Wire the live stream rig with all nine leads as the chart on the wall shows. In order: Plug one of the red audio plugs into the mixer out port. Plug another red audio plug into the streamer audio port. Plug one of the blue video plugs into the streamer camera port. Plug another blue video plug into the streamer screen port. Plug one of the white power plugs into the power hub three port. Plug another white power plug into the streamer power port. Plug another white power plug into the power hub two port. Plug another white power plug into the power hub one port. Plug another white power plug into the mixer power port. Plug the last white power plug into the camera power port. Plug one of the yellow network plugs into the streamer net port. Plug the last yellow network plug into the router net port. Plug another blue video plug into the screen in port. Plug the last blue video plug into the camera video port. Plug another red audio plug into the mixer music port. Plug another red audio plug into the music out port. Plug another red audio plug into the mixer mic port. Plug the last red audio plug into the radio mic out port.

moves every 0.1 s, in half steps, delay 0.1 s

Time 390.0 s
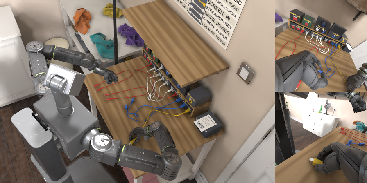C551 R505843433465587467431500573012t512527605i520551606m506552605r492534555l482533550e543774366 L474799502544547424434459437010t515477591i515445591m506463563r492466555l482467550e364761525

Rt501511496i499495498m500496498
hold
Rt501509497r500500498l501500498
Rr500500498
Rr500500498l500500498
Rm499496499r500500498l500500498
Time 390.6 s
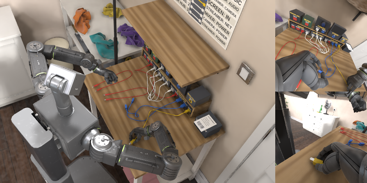C551 R505844433465587467431500573011t513528604i520552605m506552605r492533551l483533546e543774366 L474799502544547423434459437010t515477591i515445591m506463563r492466555l482467550e364761525

hold
Rr500501498l500501498
R500498500
R500496500
R500486500
R499470498r500501499l500501499
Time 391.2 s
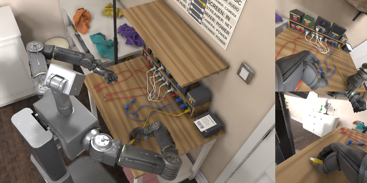C551 R505843433465587467431500573011t513528604i520552605m505552605r492534548l482534544e543774366 L474799502544547424434459437010t515477591i515445591m506463563r492466555l482467550e364761525

R499450498
R499430498500502500500
R505424502497508497500
R511428506494518496500e500462485
R518444512489528494500t501511497i499494499m500495498r499501499e500466485
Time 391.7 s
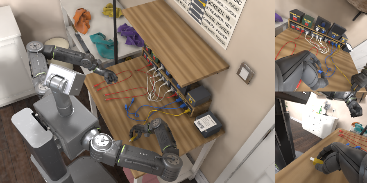C551 R505832433465588467433501574011t513528604i520552605m505552605r492535547l482535543e543769362 L474799502544547423434459437010t515477591i515445591m506463563r492466555l482467550e364761525

R524464516486536493500t501513496i499493498m500494498
R528480519484540489500
R532488519483544490500t501511497m500495498
R532492519482546488500t501509497i499495498m500496498
R532492519483546490500
